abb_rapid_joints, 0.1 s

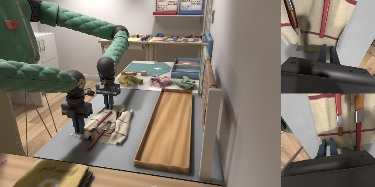R joints 83 65 -114 129 -113 69 -10, 533 -306 14, 0 0 -100, 98 -19 0, 12. L joints 72 22 -97 110 -111 83 -14, 600 -84 14, 0 0 -100, -97 24 0, 12. Torso joints 716. Base. Camera 875 -1063 494, -11 92 -38, 99 12 -1
T_ROB_R: MoveAbsJ [82.9,65.4,-113.7,128.9,-112.7,68.9,-10.4], vmax, fine, tool0;
T_ROB_R: g_MoveTo 11.9;
T_ROB_L: MoveAbsJ [71.8,22.2,-97.1,110.0,-111.2,82.8,-13.9], vmax, fine, tool0;
T_ROB_L: g_MoveTo 12.4;
Set_torso [715.7];
Set_base [0.0,0.0,0.0];

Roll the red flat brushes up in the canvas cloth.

T_ROB_R: MoveAbsJ [82.8,65.5,-113.8,129.1,-112.9,68.8,-10.3], vmax, fine, tool0;
T_ROB_L: MoveAbsJ [71.6,22.5,-97.3,111.1,-111.5,82.9,-13.1], vmax, fine, tool0;
